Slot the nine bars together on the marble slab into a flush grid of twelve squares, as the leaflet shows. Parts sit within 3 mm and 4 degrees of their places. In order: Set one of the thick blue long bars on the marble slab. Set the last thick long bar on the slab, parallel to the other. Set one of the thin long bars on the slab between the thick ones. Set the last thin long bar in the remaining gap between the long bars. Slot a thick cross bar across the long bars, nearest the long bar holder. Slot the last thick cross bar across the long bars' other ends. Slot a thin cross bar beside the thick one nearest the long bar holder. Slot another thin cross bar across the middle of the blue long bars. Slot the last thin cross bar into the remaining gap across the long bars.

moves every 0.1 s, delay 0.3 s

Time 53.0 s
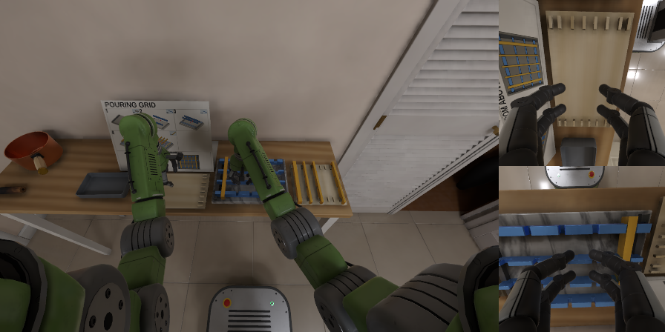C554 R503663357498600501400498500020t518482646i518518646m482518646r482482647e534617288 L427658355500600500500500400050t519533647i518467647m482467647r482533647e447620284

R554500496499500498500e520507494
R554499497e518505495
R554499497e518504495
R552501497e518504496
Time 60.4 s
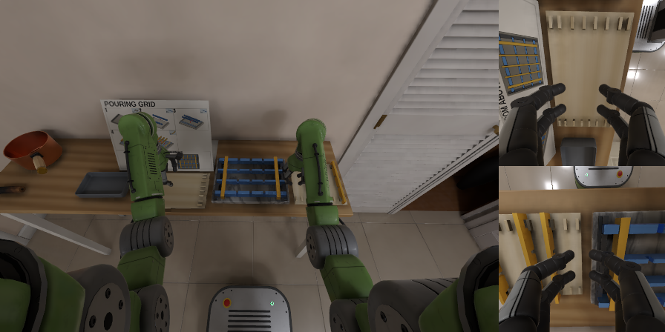C554 R554663356500600500400500500021t518482646i518518647m482519646r482481646e555622282 L427657355500600500500500400050t519533647i518467647m482467647r482533647e446619284

R505503499
hold
hold
hold
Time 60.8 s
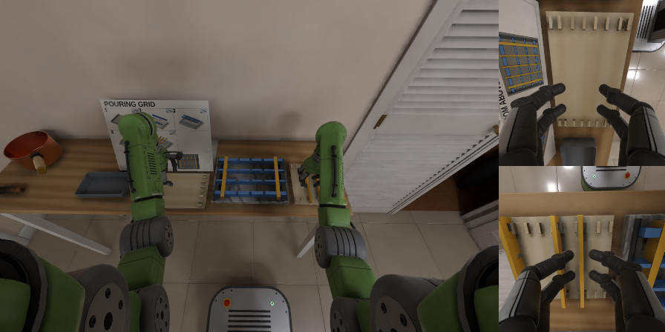C554 R566665355499600500400499500022t518481646i518519646m482519646r482481646e559623281 L427657355500600500500500400050t519533647i518467647m482467647r482533647e446619284

R500502498
R499505498
R499511498
R500514499500501500500t500502500i500498500m500498500r500502500
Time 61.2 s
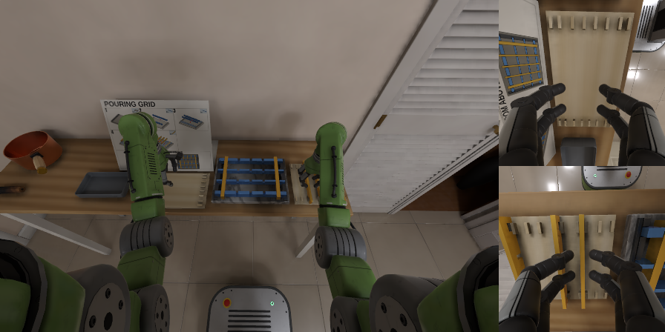C554 R566665355500600500400500500022t518481646i518519646m482519646r482481646e560623281 L427657355500600500500500400050t519533647i518467647m482467647r482533647e446619284

R500512499t500504500i500495500m500495500r500504500
R500507499t500504500r500504500
Rt500504500i500495500m500495500r500504500
Rt500504500i500495500m500495500r500504500
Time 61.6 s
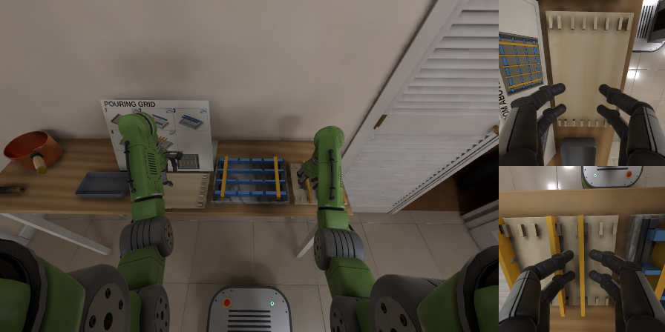C554 R566670355500600500400500500021t518481646i518519646m482518646r482481646e559625280 L427657355500600500500500400050t519533647i518467647m482467647r482533647e446619284

Rt500504500i500495500m500495500r500504500
Rt500504500i500495500m500495500r500504500
Rt500504500i500495500m500495500r500505500
Rt500499500i500500499m500500499r500505500
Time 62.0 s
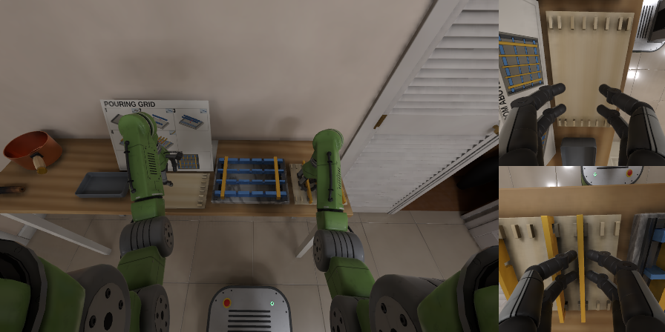C554 R566672355500600500400500501010t518487646i518513646m482513647r482486646e559626280 L427657355500600500500500400050t519533647i518467647m482467647r482533647e446619284

Rt500510496i500485493m500485493r500514494
R500496499t500521489i500471483m500471483r500528484
R500491499t500528483i500461473m500461473r500537473
R498482499i500463474
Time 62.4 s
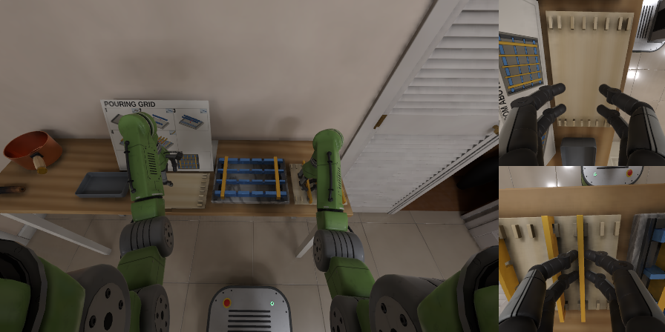C554 R566672355500600500400500501006t518488647i518510647m482510647r482489647e559626280 L427657355500600500500500400050t519533647i518467647m482467647r482533647e446619284

R494475499
R481476500r500536475
R467483500i500463474
R456491501
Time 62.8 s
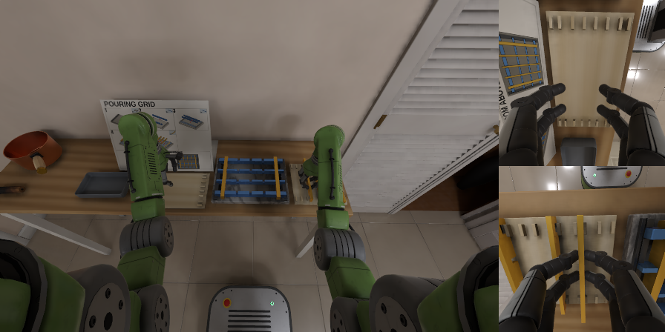C554 R565666355500600500400500501001t518491646i518508646m482508646r482491646e559624280 L427657355500600500500500400050t519533647i518467647m482467647r482533647e446619284

R450496502
R448499502
R448499501
R449499501
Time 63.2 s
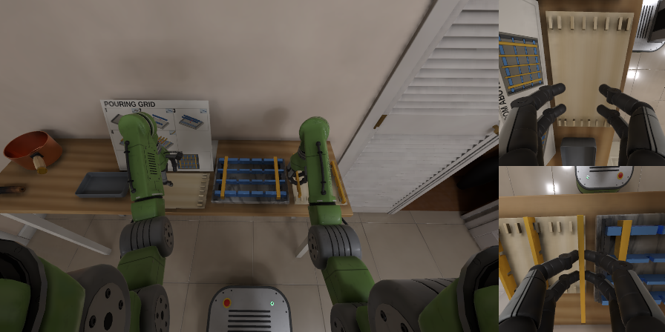C554 R550660356500600500400500501001t518491646i518508646m482508646r482491646e555619281 L427657355500600500500500400050t519533647i518467647m482467647r482533647e446619284

R449499501
R449499502501500501500
R449499502
R449499501
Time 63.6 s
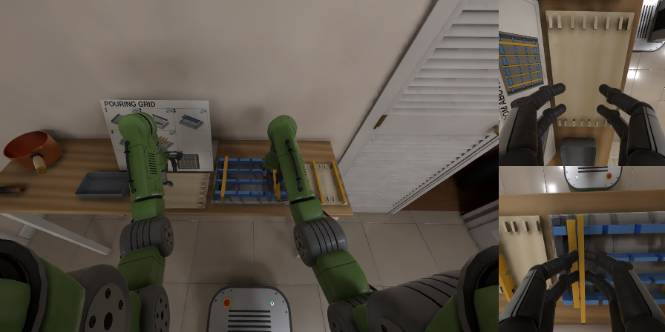C554 R528660356501600500400501501001t518491646i518508646m482508646r482491646e547617283 L427657355500600500500500400050t519533647i518467647m482467647r482533647e447619284

R451499501
R459500501
R470501500
R484501499
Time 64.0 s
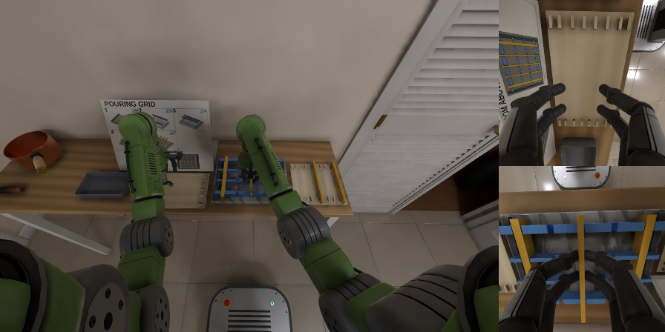C554 R505661357501600500400501501001t518491646i518508646m482508646r482491646e537614288 L427657355500600500500500400050t519533647i518467647m482467647r482533647e447619284

R495500499
hold
hold
R501499499
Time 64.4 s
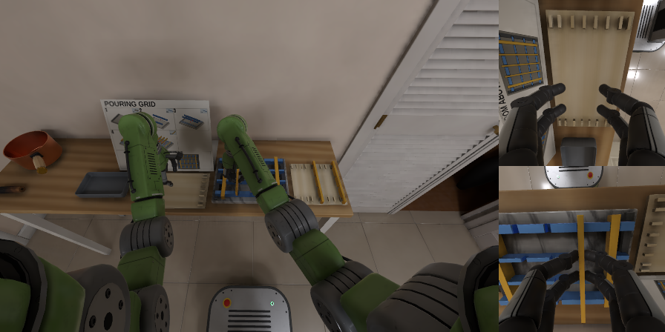C554 R494661358501600500400501501001t518491646i518508646m482508646r482491646e531611290 L427657355500600500500500400050t519533647i518467647m482467647r482533647e447619284

hold
hold
R502501499
R503503498501500501500
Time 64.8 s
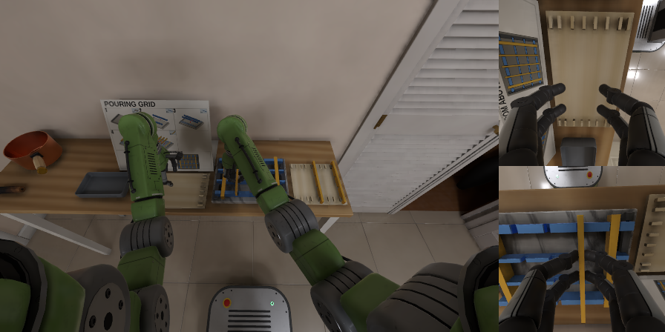C554 R493661358500600500400500501001t518491646i518508646m482508646r482491646e530611291 L427657355500600500500500400050t519533647i518467647m482467647r482533647e447619284

R503507498
R501509499
R501509499
R501508499500499501500
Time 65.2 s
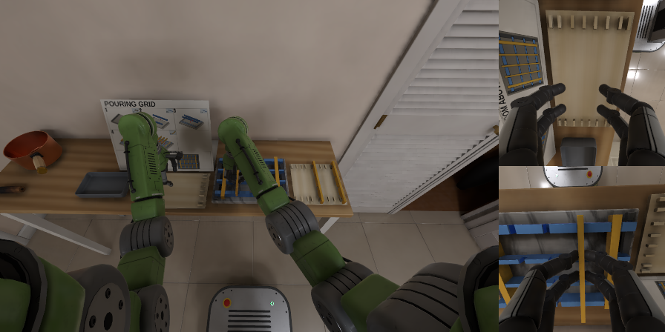C554 R494663358499600501400499501001t518491646i518508646m482508646r482491646e531612290 L427657355500600500500500400050t519533647i518467647m482467647r482533647e447619284

R501507499
R501507499
R501505499
R501502499
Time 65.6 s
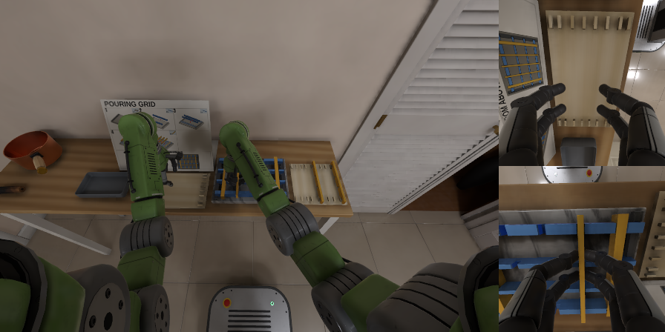C554 R494667358499600501400499500001t518491646i518508646m482508646r482491646e531614290 L427657355500600500500500400050t519533647i518467647m482467647r482533647e447619284

hold
hold
Rt500513493i500479489m500479489r500520489
Rt500501500i500499500m500499500r500501500
Rt500499500i500501500m500501500r500499500
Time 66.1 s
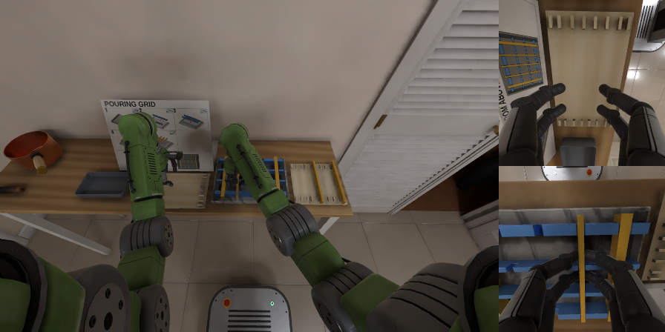C554 R494669358499600501400499500003t518490646i518509646m482509646r482490646e531615290 L427657355500600500500500400050t519533647i518467647m482467647r482533647e447619284

R501499498t500499500i500501500m500501500r500499500
R501497498t500499499i500501499m500501499r500499499
R501494499t500498499i500502499m500502499r500498499
R502488499t500494500i500506500m500507500r500494500
R506484498t500494501i500506501
R519487498t500496501
R532494498m500502500
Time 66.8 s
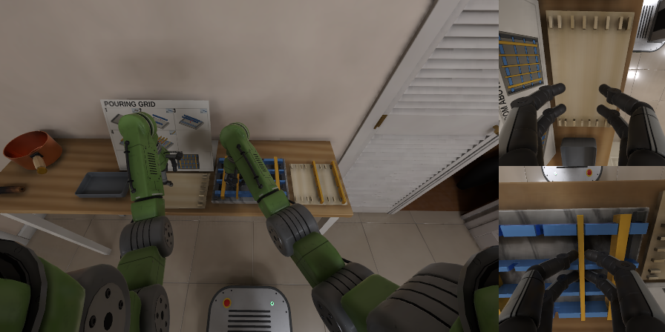C554 R494668358499600501400499500007t518488646i518511646m482511646r482488646e531614289 L427657355500600500500500400050t519533647i518467647m482467647r482533647e447619284

R544498498
R551499497499500499500
R553499497
R553500497
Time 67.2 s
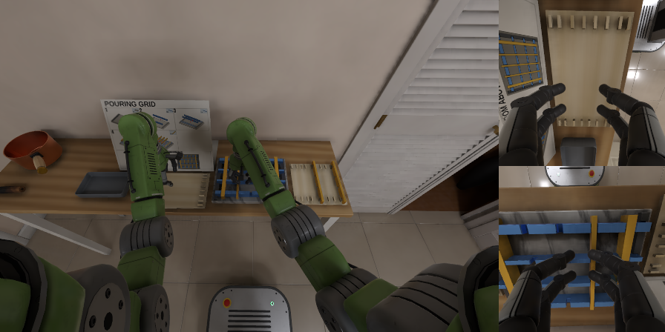C554 R501663358498600501400498500018t518483646i518517647m482518646r482483646e535614288 L427657355500600500500500400050t519533647i518467647m482467647r482533647e447619284

R553500497
R552500497
R552499497
R553500497
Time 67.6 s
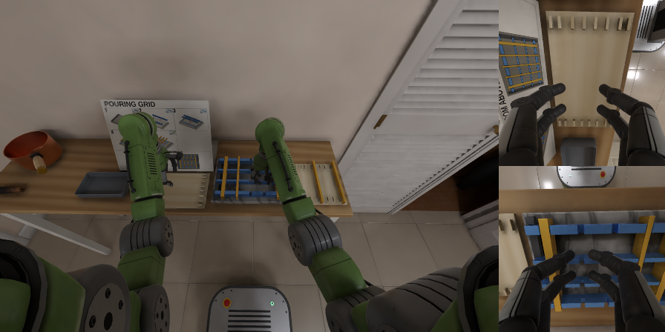C554 R523663357499600501400499500019t518483646i518517647m482518646r482482646e545616284 L427657355500600500500500400050t519533647i518467647m482467647r482533647e446619284

R552499497500500499500
R552499497
R552500497
R550501496
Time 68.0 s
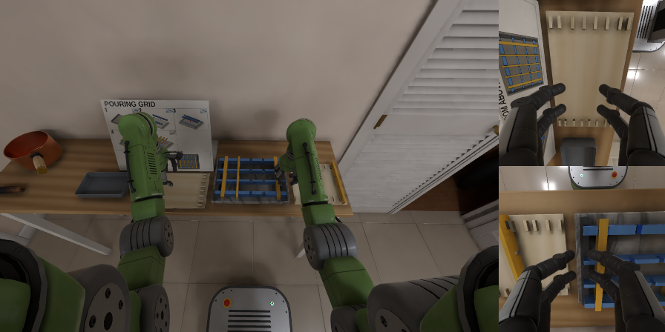C554 R546663356498600500400498500019t518482646i518517647m482518646r482482646e553618281 L427657355500600500500500400050t519533647i518467647m482467647r482533647e446619284

R542502497
R532504498500500498500
R518504499
R506503499
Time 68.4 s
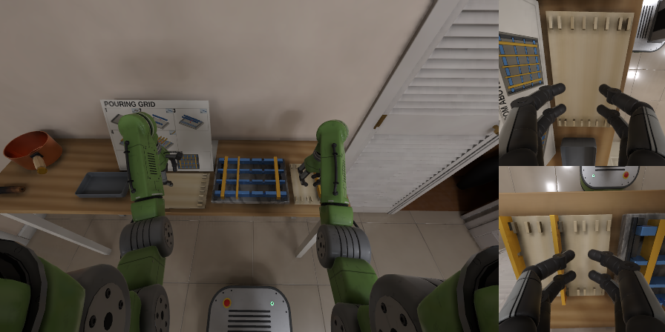C554 R568663355499600500400499500019t518482646i518517647m482518646r482482646e560619280 L427657355500600500500500400050t519533647i518467647m482467647r482533647e446619284

hold
hold
L500499499
R500500499
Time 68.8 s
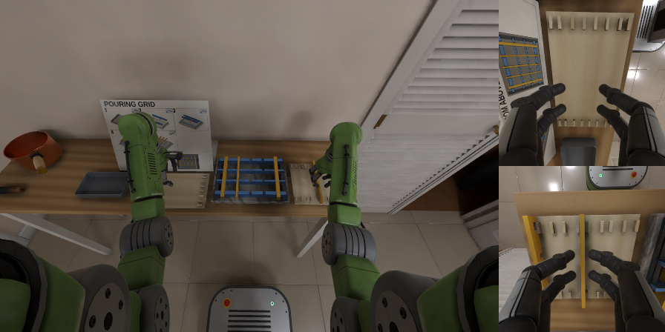C554 R577665355500600500400500500019t518482646i518517647m482518646r482482646e563619281 L427657355500600500500500400050t519533647i518467647m482467647r482533647e446619284

hold
R500502499
R500505498500501501500
R499510498
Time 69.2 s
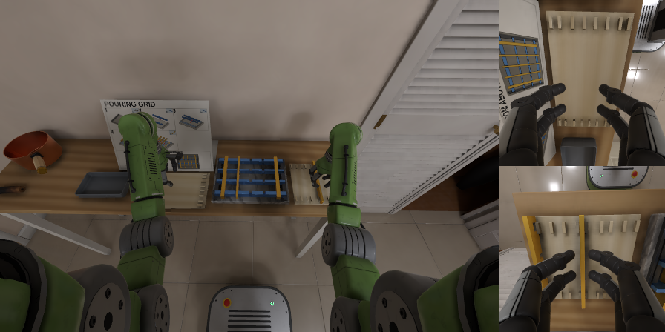C554 R577665355500600500400500500019t518482646i518517647m482518646r482482646e563620281 L427657355500600500500500400050t519533647i518467647m482467647r482533647e446619284

R499514498t500502500i500497500m500498500r500502500
R500512499t500505500i500495500m500496500r500504500
R500507499i500495500r500504500
R500503499t500505500i500495500m500496500r500504500
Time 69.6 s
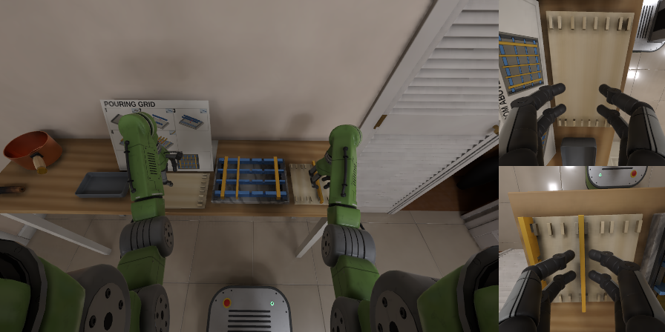C554 R577668355500600500400500501019t518482646i518517647m482518646r482482646e563621280 L427657355500600500500500400050t519533647i518467647m482467647r482533647e446619284

Rt500505500i500495500m500496500r500504500
Ri500495500m500496500r500504500
R500499499t500499500i500499499m500496500r500505500
Rt500499500i500500499m500495500r500505500
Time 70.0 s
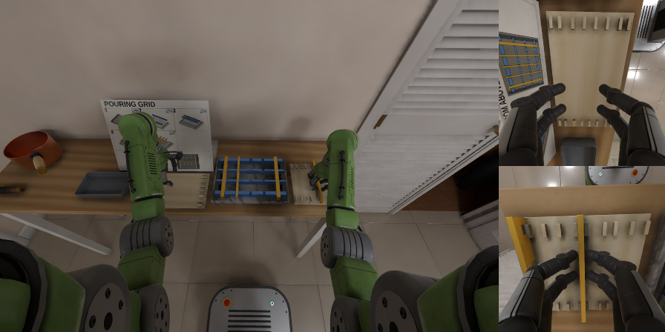C554 R577672355499600500400499501009t518488646i518512647m482514646r482486646e563622280 L427657355500600500500500400050t519533647i518467647m482467647r482533647e446619284

Rt500506498i500491497m500494498r500506498
R500499499t500517492i500476488m500479489r500521488
R500496499t500526485i500463477m500466477r500534477
R500491499t500528482i500461472m500462473r500537473
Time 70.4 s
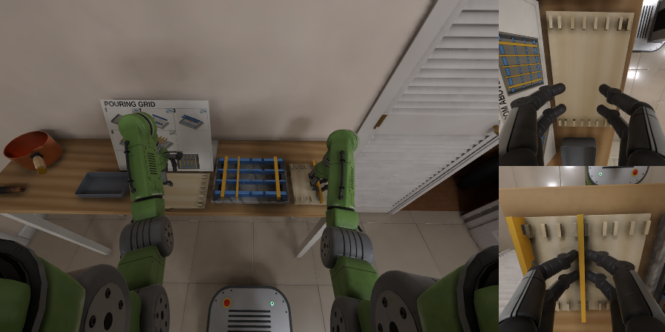C554 R577672355500600500400500501007t518488647i518511647m482511647r482490647e563622280 L427657355500600500500500400050t519533647i518467647m482467647r482533647e446619284

R498482499t500527484i500461473m500463475r500536475
R494475499
R483477500
R470483500
